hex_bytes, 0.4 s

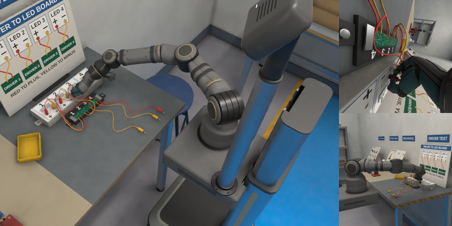R -326 1070 950, -76 62 20, -26 -1 -97, 2, tips 15 28 91, 16 47 93, 6 37 54. Base. Camera 1117, 6 78 62, 100 -7 0

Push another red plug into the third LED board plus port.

800800800800800800E827F479081C7E98A4817800800849800800800
